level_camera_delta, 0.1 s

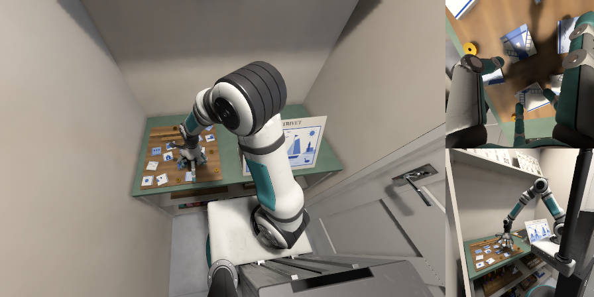R -163 720 399, -11 99 -5, 88 12 46, 95, tips 0 -55 147, 111 -36 131, 33 45 146, -33 45 146, -111 -36 131. Base. Head -8 56. Camera 778, 0 83 56, 100 0 0

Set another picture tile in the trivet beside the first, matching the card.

R531491527500487500485t500500500i502499498m493499500r507499500l498499498 B500500500 E500500
